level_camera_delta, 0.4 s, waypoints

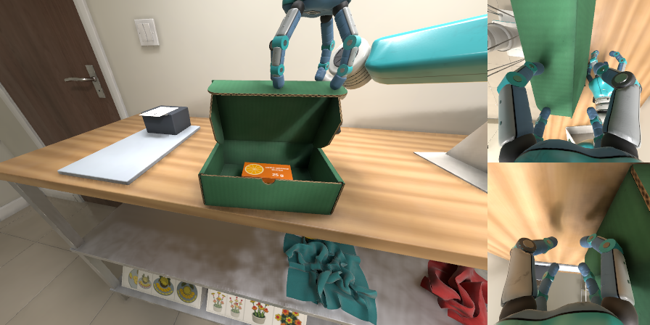R 92 180 400, -57 81 14, -66 -35 -66, 49, tips 0 -31 123, 31 0 123, 0 31 123, -32 0 123. L 92 20 290, 0 100 4, -64 -3 77, 95, tips 0 54 123, 54 0 123, 0 -54 123, -54 0 123. Base. Head 12 32. Camera 234, 0 53 85, 100 0 0

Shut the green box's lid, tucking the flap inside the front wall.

R499500499500500500500t500500500i500500500m500500500r500500500 L496544468500500500501t500500500i501500500m500499500r500500500 B500500500
